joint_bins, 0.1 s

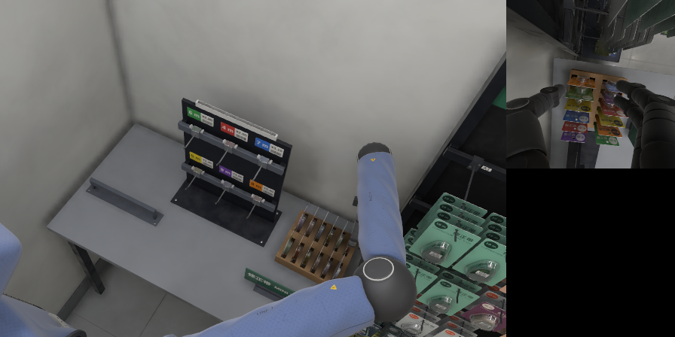R joints 117 46 -136 78 -72 19 -68, 852 -579 206, -2 -9 -100, -100 -9 3, 86, tips 0 -55 176, 15 53 178, -15 53 178. Torso joints 631. Base. Camera 31 -493 1533, 53 20 -82, 45 -89 8

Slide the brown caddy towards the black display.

126 128 128 127 130 126 127 146 128 128 128 128 128 128 128 128 128 128 128 128 128
